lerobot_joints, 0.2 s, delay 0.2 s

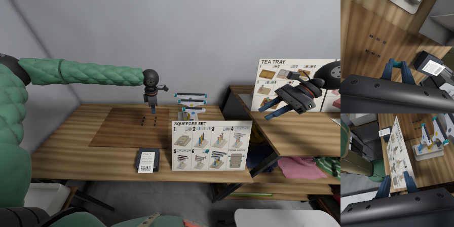R joints 111 86 -104 128 -54 72 123, 532 -350 374, -5 61 -79, 100 9 0, 36. L joints 100 48 -105 120 91 -81 0, 655 167 235, -1 3 -100, -95 -31 0, 22. Torso joints 691. Base. Camera 144 6 696, 73 8 -68, 11 -99 0
{"right_j1.pos": 111.4, "right_j2.pos": 86.4, "right_j3.pos": -104.3, "right_j4.pos": 128.1, "right_j5.pos": -53.6, "right_j6.pos": 72.2, "right_j7.pos": 123.1, "right_grip.pos": 32, "left_j1.pos": 99.8, "left_j2.pos": 47.6, "left_j3.pos": -105.5, "left_j4.pos": 120.2, "left_j5.pos": 91.0, "left_j6.pos": -81.0, "left_j7.pos": -0.4, "left_grip.pos": 20, "t1.pos": 691.2, "forward.pos": 0.0, "left.pos": 0.0, "turn_left.pos": 0.0}

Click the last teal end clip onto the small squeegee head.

{"right_j1.pos": 111.4, "right_j2.pos": 86.4, "right_j3.pos": -104.3, "right_j4.pos": 128.3, "right_j5.pos": -53.8, "right_j6.pos": 72.0, "right_j7.pos": 123.1, "right_grip.pos": 32, "left_j1.pos": 100.6, "left_j2.pos": 34.9, "left_j3.pos": -102.5, "left_j4.pos": 114.0, "left_j5.pos": 95.0, "left_j6.pos": -82.1, "left_j7.pos": 1.1, "left_grip.pos": 0, "t1.pos": 693.1, "forward.pos": 0.1, "left.pos": 0.0, "turn_left.pos": 0.0}
